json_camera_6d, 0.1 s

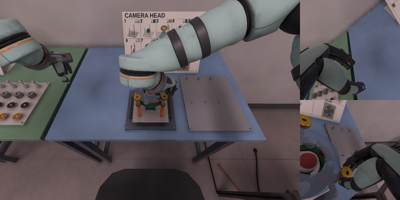R 49 -13 444, 0 58 82, 85 -43 31, 19, tips 11 24 104, 20 55 105, 6 56 105. L -283 -82 431, 0 57 82, 34 77 -54, 39, tips 13 -13 105, 20 -65 105, 5 -65 106. Base. Head 0 48. Camera 509, 0 -58 -82
{"right": {"position": [0.049, -0.013, 0.444], "rotation": [-0.534, -0.692, 0.486, 0.846, -0.435, 0.310], "gripper": 0.019, "thumb": [0.011, 0.024, 0.104], "index": [0.020, 0.055, 0.105], "middle": [0.006, 0.056, 0.105]}, "left": {"position": [-0.283, -0.082, 0.431], "rotation": [0.939, -0.280, 0.201, 0.345, 0.770, -0.537], "gripper": 0.039, "thumb": [0.013, -0.013, 0.105], "index": [0.020, -0.065, 0.105], "middle": [0.005, -0.065, 0.106]}, "base": [0.000, 0.000, 0.000], "head": [-0.001, 0.839]}

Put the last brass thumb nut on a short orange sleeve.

{"right": {"position": [0.049, -0.014, 0.445], "rotation": [-0.109, -0.812, 0.573, 0.994, -0.088, 0.064], "gripper": 0.004, "thumb": [0.015, 0.035, 0.102], "index": [0.019, 0.050, 0.104], "middle": [0.005, 0.052, 0.104]}, "left": {"position": [-0.283, -0.083, 0.432], "rotation": [0.939, -0.280, 0.200, 0.344, 0.770, -0.537], "gripper": 0.039, "thumb": [0.013, -0.013, 0.104], "index": [0.020, -0.065, 0.105], "middle": [0.005, -0.065, 0.106]}, "base": [0.000, 0.000, 0.000], "head": [-0.002, 0.837]}
